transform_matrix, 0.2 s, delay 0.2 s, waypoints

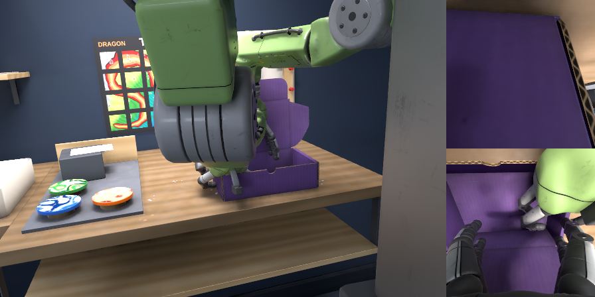R 585 34 75, 7 5 -100, -2 100 5, 126, tips 18 -74 146, 18 74 146, -18 71 148, -18 -74 147. L 586 104 19, 74 8 -67, -7 100 4, 31, tips 18 23 131, 18 -24 130, -18 -21 131, -18 22 131. Base. Camera -223 229 320, 95 -16 -26, -18 -98 -6
right matrix: -0.997 -0.020 0.068 0.585 -0.017 0.999 0.050 0.034 -0.069 0.049 -0.996 0.075; gripper: 0.126; thumb: 0.018 -0.074 0.146; index: 0.018 0.074 0.146; middle: -0.018 0.071 0.148; ring: -0.018 -0.074 0.147
left matrix: -0.666 -0.072 0.742 0.586 -0.018 0.997 0.081 0.104 -0.745 0.041 -0.665 0.019; gripper: 0.031; thumb: 0.018 0.023 0.131; index: 0.018 -0.024 0.130; middle: -0.018 -0.021 0.131; ring: -0.018 0.022 0.131
base: 0.000 0.000 0.000

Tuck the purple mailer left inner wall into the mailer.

right matrix: -0.999 -0.015 0.052 0.574 -0.019 0.998 -0.061 0.029 -0.050 -0.062 -0.997 0.046; gripper: 0.118; index: 0.018 0.050 0.152; middle: -0.018 0.068 0.148
left matrix: -0.666 -0.075 0.742 0.587 -0.018 0.996 0.085 0.106 -0.745 0.044 -0.665 0.017; gripper: 0.012; thumb: 0.018 0.015 0.127; index: 0.018 -0.014 0.126; middle: -0.018 -0.008 0.125; ring: -0.018 0.009 0.125
